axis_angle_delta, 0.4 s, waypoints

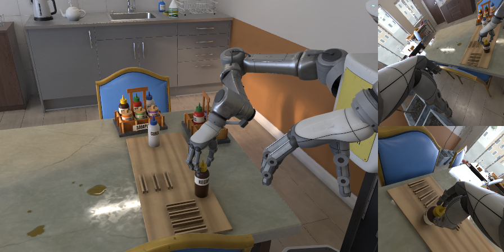R 564 -71 131, 0 0 -100, 85 52 0, 33, tips 15 26 135, 26 75 136, 7 76 135, -11 43 71. L 453 400 427, 0 0 -100, -91 42 0, 104, tips 9 10 133, 25 -112 135, 7 -113 135, -11 -113 131. Base. Camera 694 829 763, -8 -88 -47, -100 8 1

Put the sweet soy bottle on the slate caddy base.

right position: 0.0 0.0 0.0; rotation: 0.71 -0.70 0.03 0.2; gripper: 2.4; thumb: 0.1 0.6 0.0; index: 0.0 -0.6 0.0; middle: 0.0 -0.5 0.0; ring: 0.0 0.0 0.0
left position: 0.0 0.0 0.0
base: 0.0 0.0 0.0
